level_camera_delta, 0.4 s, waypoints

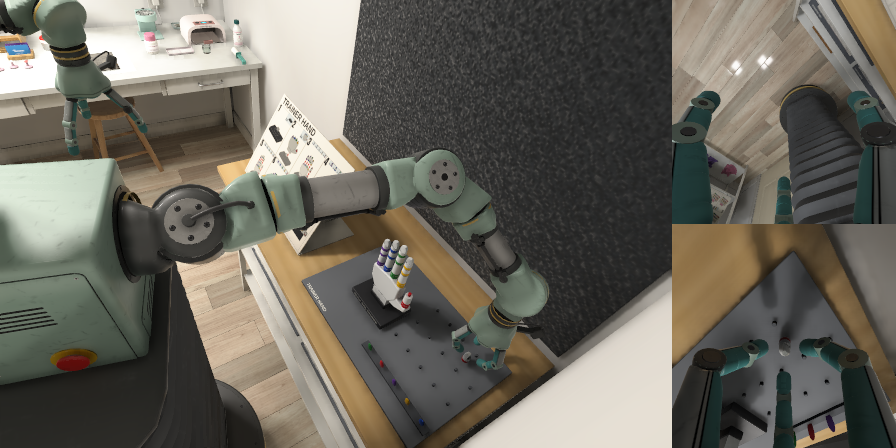R 396 759 372, 0 100 0, -62 0 -79, 40, tips 0 -28 146, 25 14 147, -25 14 146. L -469 484 708, 0 100 0, 96 0 27, 142, tips 0 82 147, 71 -41 147, -71 -41 147. Base. Camera 820, 8 71 70, 99 -11 0

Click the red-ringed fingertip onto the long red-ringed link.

R498534498500499499466t500516497i482490495m517490495 L500500500 B500500500
